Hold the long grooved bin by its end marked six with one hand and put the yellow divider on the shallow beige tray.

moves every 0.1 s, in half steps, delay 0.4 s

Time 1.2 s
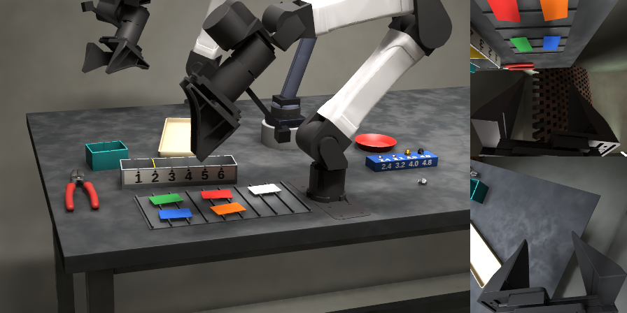C519 R420602691464574444420507560075 L487604545434571476515481403075

hold
R506500487503492503500 L502498506499504498500
R514498464507480508500 L506496515499510496500
R527496431517456517500 L511494528499518492500
R539498398526432528500 L514490540497530488500
R548500382534412536500 L515490548498538484500
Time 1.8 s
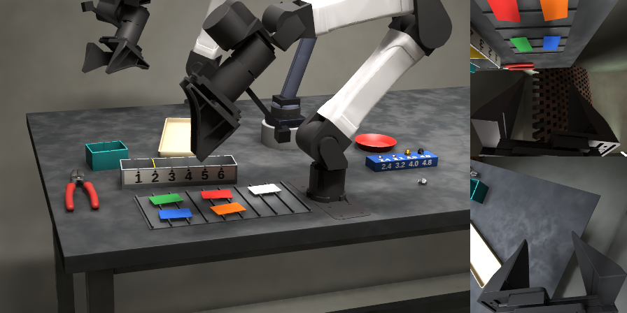C519 R420602691464574444420507560075 L487604545434571476515481403075

R549498384534400543500 L515490550497542482500
R547496389534394547500 L515494548497542482500
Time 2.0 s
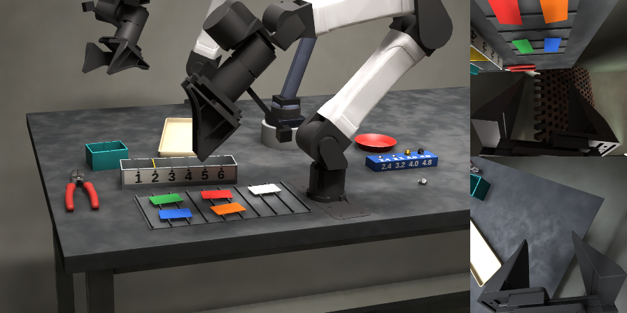C519 R422601688466575443416503554075 L487604546435572478512481403075

R547498391530392548488 L513496544497544482488
R548500393527390547500 L512500542498544484500
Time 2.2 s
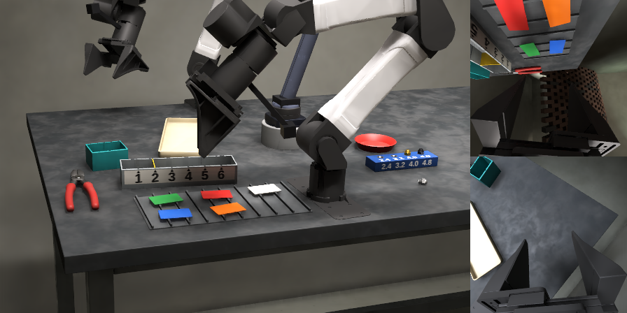C519 R427602675474578442405489528075 L489603551436576485498480402075

R548502397525390548485 L512500541498544484481
R545504401524388549500 L512500541496544484500
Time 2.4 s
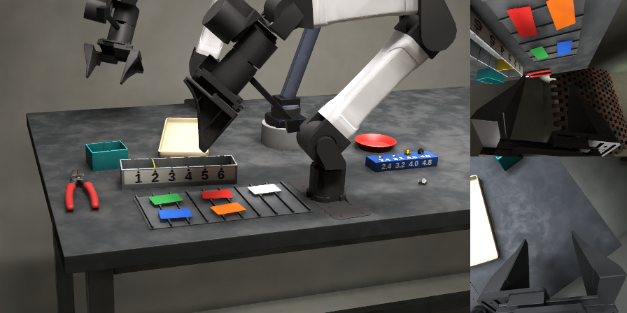C519 R430601668479579443403478504075 L490603554438578491488479403075

R544508405521388548489 L512498541496546484488
R545510407518388547500 L512500541499546486500
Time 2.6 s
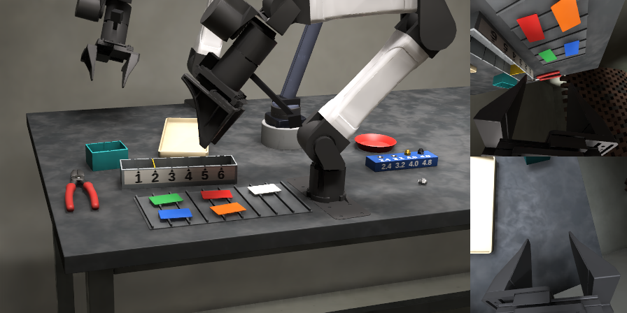C519 R433601658486582444411465472063 L491603558442581498475479405063

R544510410516388545490 L514502540499544486490
R545510407514388546500 L516504541499544486500
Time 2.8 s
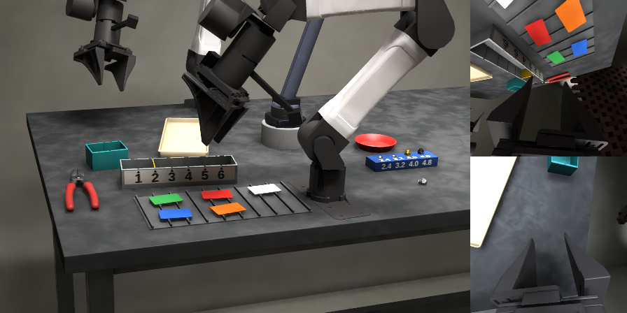C519 R437601649491584447430456443051 L492603561446584504462480410052

R545510407512388547500 L519506542499546486500
R548512404509388546500 L518508540499546486500
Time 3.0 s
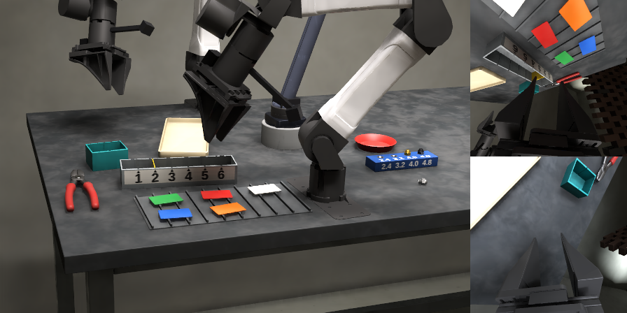C519 R441602639497587450468452418040 L494603566452587512446482418040

R547516402508386546500 L518510540499546486500
R546518398505386545500 L516512541499544487500
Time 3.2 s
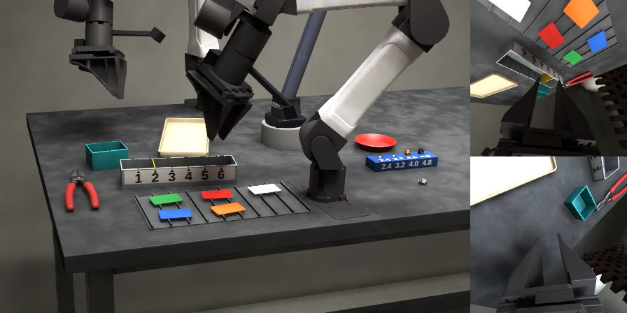C519 R445602630501588453504453412030 L495604569458589517435484426030

R544518394503386546500 L516514541501544487500
R547520389502388544500 L516516541501544487500
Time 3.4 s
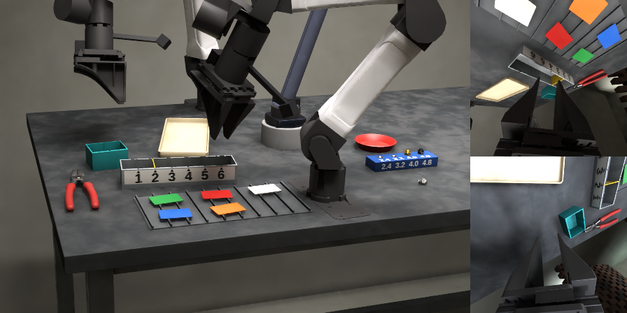C519 R448603622503590456539459418030 L497604573465591522425487435030

R548526382500390543500 L516520541501546487500
R550532388500400539500 L514522540502542488500
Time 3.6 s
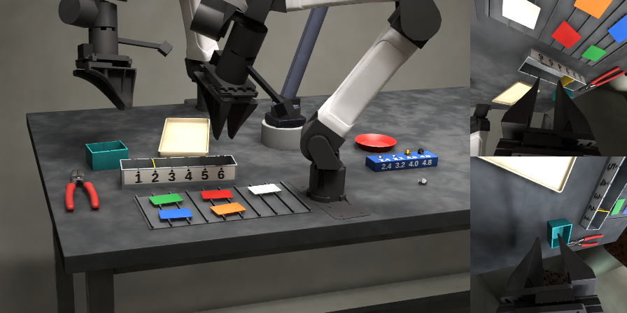C519 R451604615504591458562465430030 L498605575470592525418489443030

R547536400500416532500 L513526538501534491500
R540532422500440522500 L512526530502524493500
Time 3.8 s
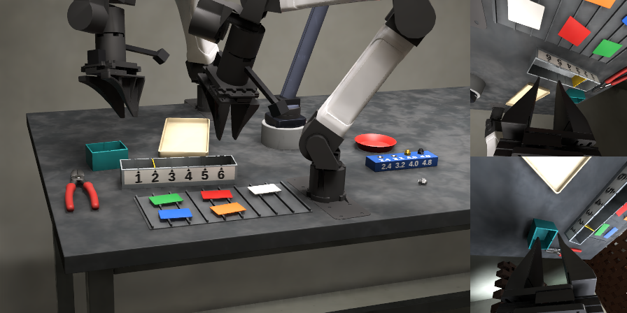C519 R455606606506591460586475456030 L499607579477593529411493455030

R531526443 L511524522500514496500
R521518466502486506500 L505516513
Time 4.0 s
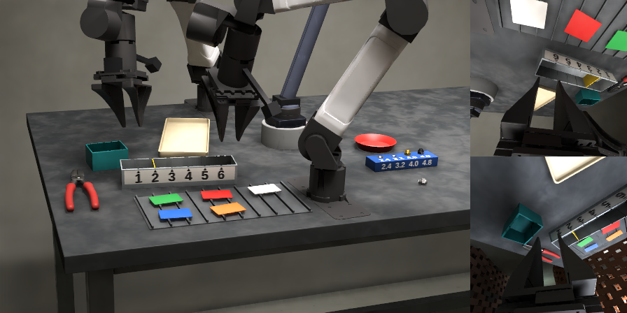C519 R459608593506592461599490493030 L501609583487594532405497470030

hold
hold
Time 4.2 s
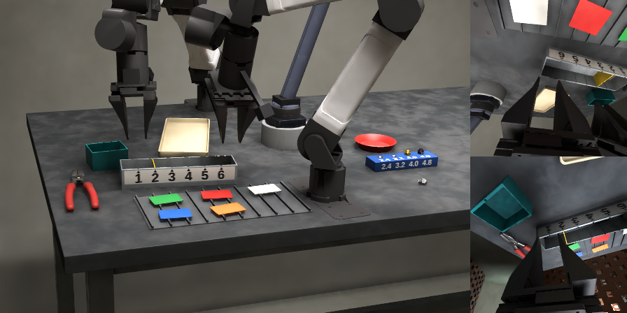C519 R462610587507592462599497510030 L501610585490594533403498476030

R500504500
hold
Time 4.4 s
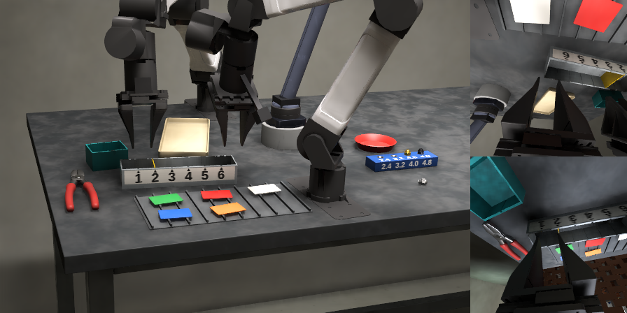C519 R465612582508592462598499518030 L502612587492594533402499479030

hold
R505498496500500500500 L502510499495500498500
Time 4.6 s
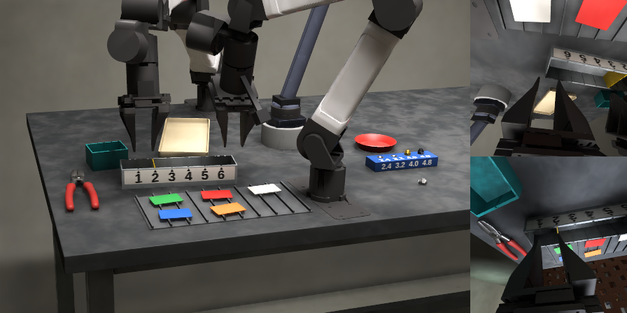C519 R465613581507592462598500519030 L502612587493594533402499480030

R516492492 L502520499488500496500
R523500487496502500500 L504532499477502492500
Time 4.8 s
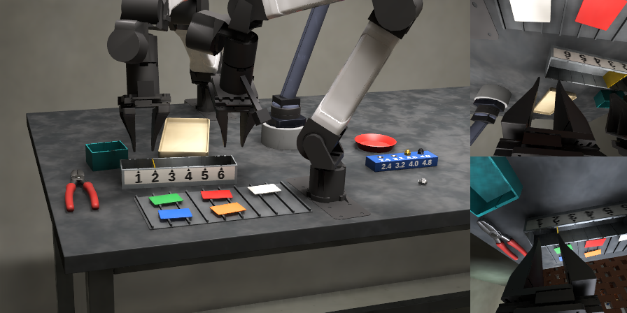C519 R465613581508592463598500519030 L502612587493594533402499480030

R528522485493504498500 L503542497466502490500
R523542489492504497500 L503548497467502492500
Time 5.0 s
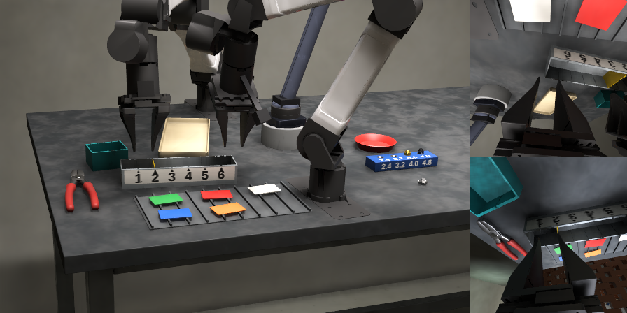C519 R466612581508592463598500520030 L502613587493594533402499480030

R513548495 L503552497476500494500
R504540499 L505546496488500496500
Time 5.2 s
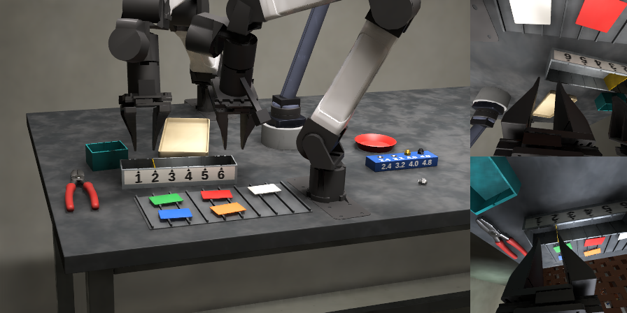C519 R467612579508592462598500519030 L502615587495596528402500480030

R501524497 L504534499
R503506497 L504520499
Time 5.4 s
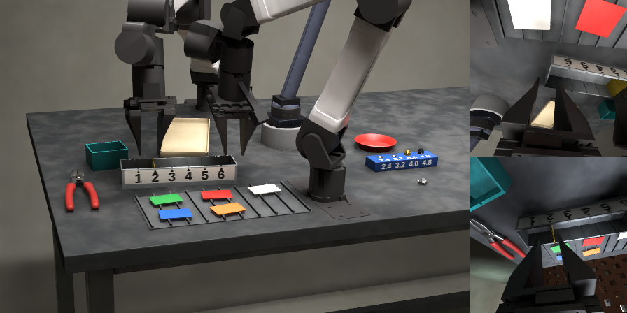C519 R469614578508591460598499518030 L502618587497598520402501481030

L502510499
R503490497 L502506499
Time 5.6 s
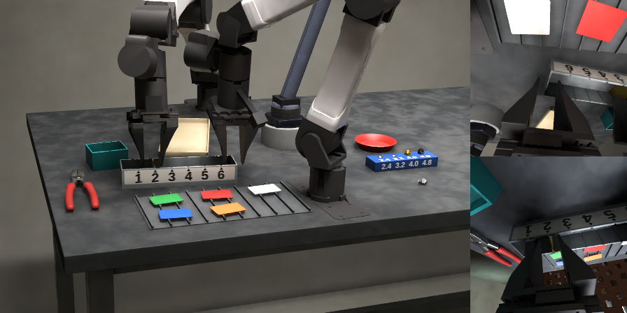C519 R470621578508591460598499517030 L503623587499599513402501481030

L502504499497500499470
hold
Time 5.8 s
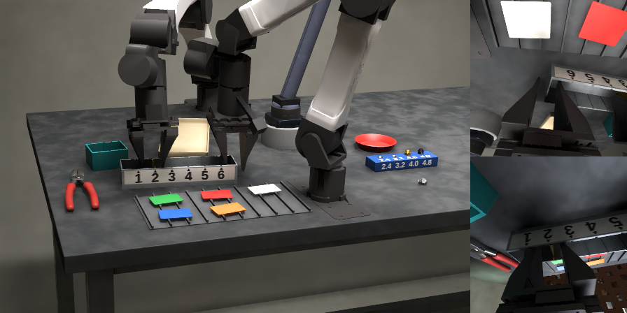C519 R470623578508591460598499517030 L503625587499599512402501481030

hold
hold
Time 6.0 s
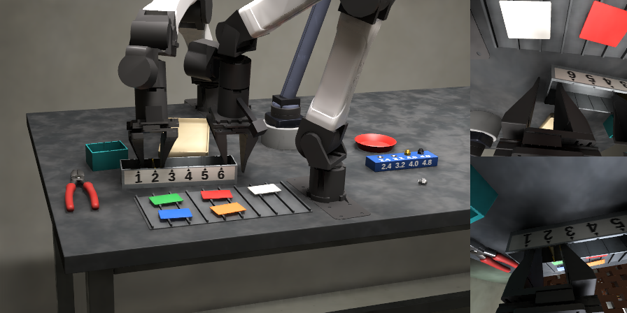C519 R470623578508591460598499517030 L503625587499599512402501481030

hold
L508504499499500496500
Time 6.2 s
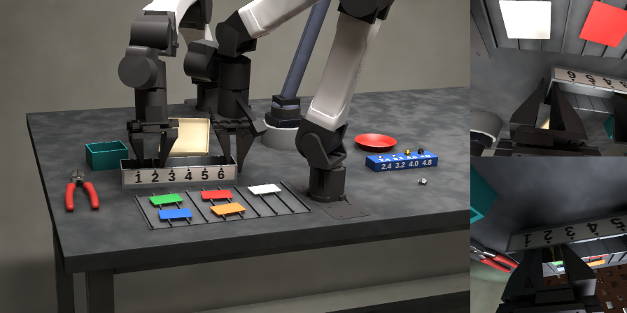C519 R470623578508591460598499517030 L503625586499599512402501481006

L518508497499498492500
L519510495498498490500
L519510495
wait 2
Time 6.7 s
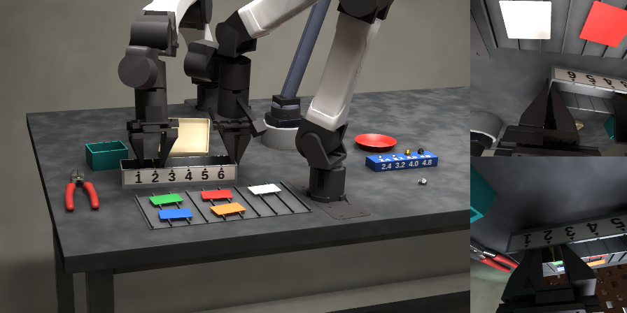C519 R470623578508591459598499517030 L503625587500599512402502481001

R507484495498500501486
R510480494498500501479
R508478493
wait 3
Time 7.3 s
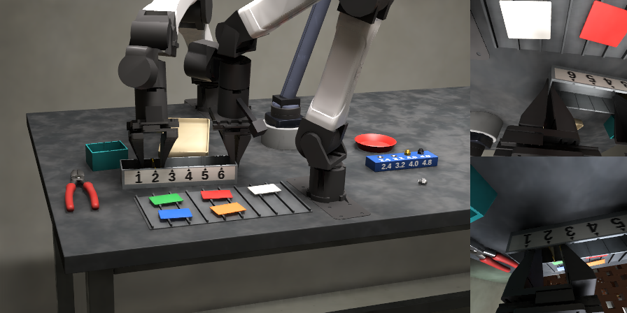C519 R470623578508591460598499518029 L503625587500599512402502481001

R500498500
R499498498500500500491
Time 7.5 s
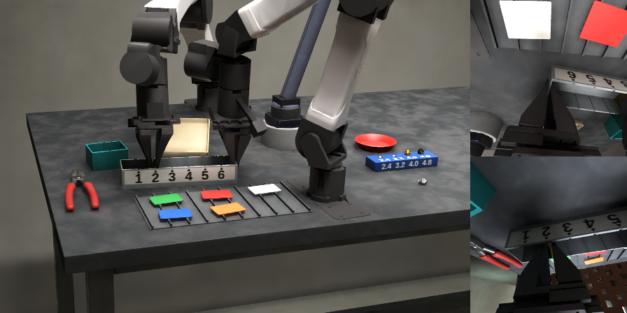C519 R471621577508591459598499517009 L503625587500599512402502481001

hold
hold
hold
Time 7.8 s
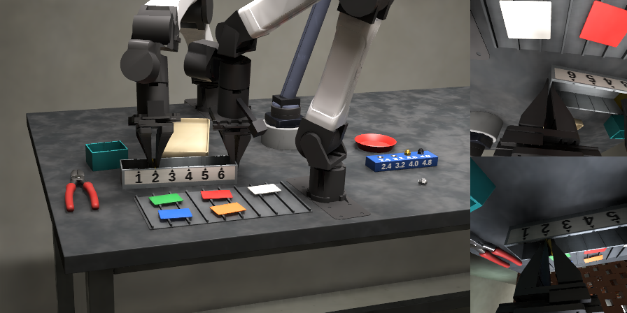C519 R471621577508591459598499517009 L503625587500599512402502481001

R499498498
R499492498
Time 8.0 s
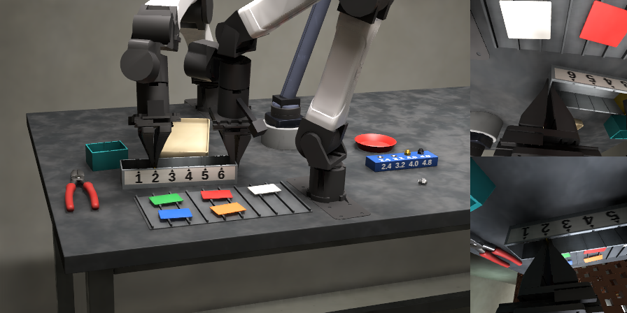C519 R471621577508591459598499518001 L503625587500599512402502481001

R502482499
R499472498
R499462498500500500500
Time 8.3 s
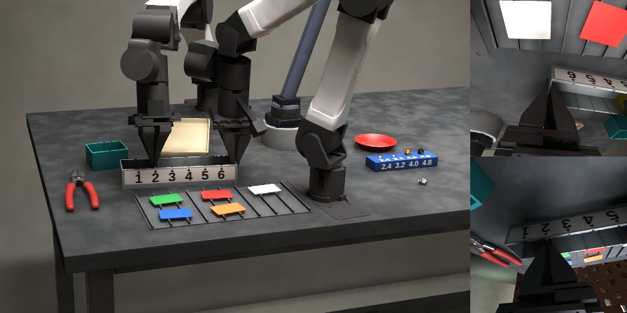C519 R471620577508591459598499518001 L503625587500599512402502481001

R501452497
R501448497
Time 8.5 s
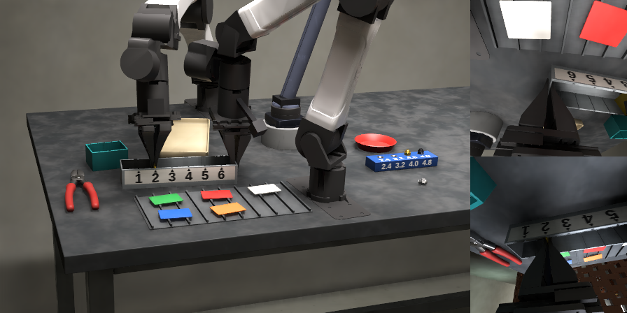C519 R471619577508591458598499518001 L503625587500599512402502481001

R501454497
R501464497
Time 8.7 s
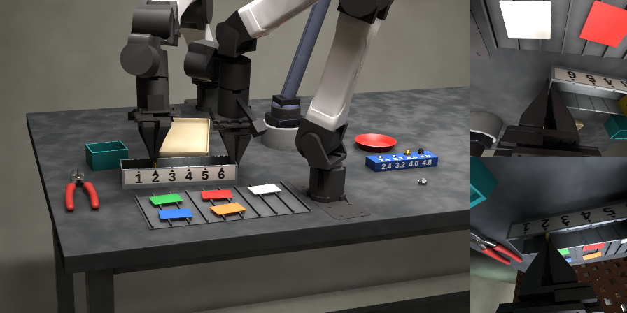C519 R470617577508591459598499518001 L503625587500599512402502481001

R498478501
hold
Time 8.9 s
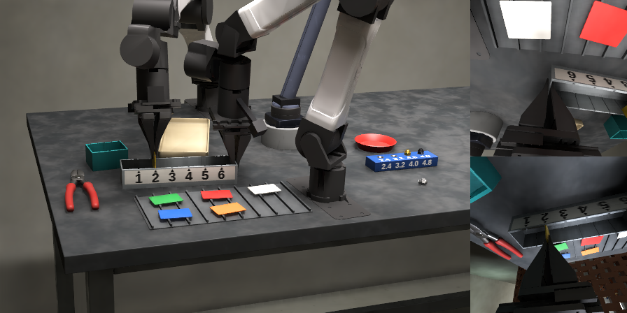C519 R471612577508591458598499518001 L503625587500599512402502481001

R503500501
hold
